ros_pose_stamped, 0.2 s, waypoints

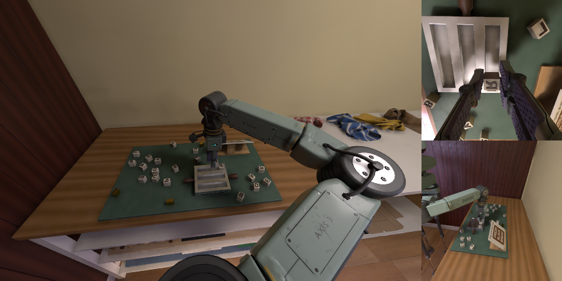R 643 -64 88, 0 0 -100, 100 1 0, 23. Base. Camera 242 -10 513, 78 -9 -62, -11 -99 0
pose: {position: {x: 0.6433, y: -0.0642, z: 0.0878}, orientation: {x: 0.704, y: 0.710, z: 0.000, w: 0.001}}
gripper: {position: 0.0227}
base: {forward: 0.0000, left: 0.0000, turn_left: 0.000}

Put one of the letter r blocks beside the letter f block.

pose: {position: {x: 0.6443, y: -0.0661, z: 0.0650}, orientation: {x: 0.704, y: 0.710, z: 0.001, w: 0.001}}
gripper: {position: 0.0002}
base: {forward: -0.0006, left: -0.0003, turn_left: 0.000}
